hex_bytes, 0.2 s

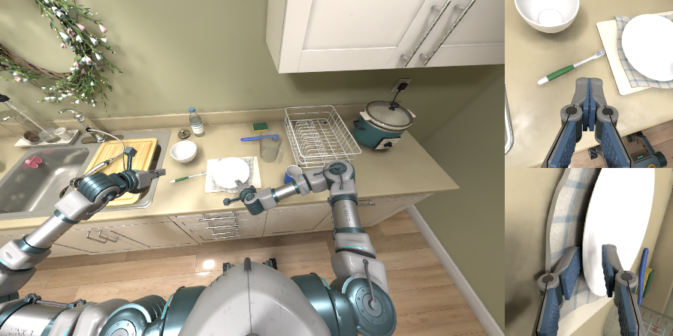R -68 742 429, -36 59 73, -26 -81 52, 26. L -359 550 376, 24 67 70, 97 -12 -22, 0. Base. Head -5 54. Camera 1682, 0 81 59, 100 0 0

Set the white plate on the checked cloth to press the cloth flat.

7FE8197DE800800800BCC800800800800800800FFB800800800800800
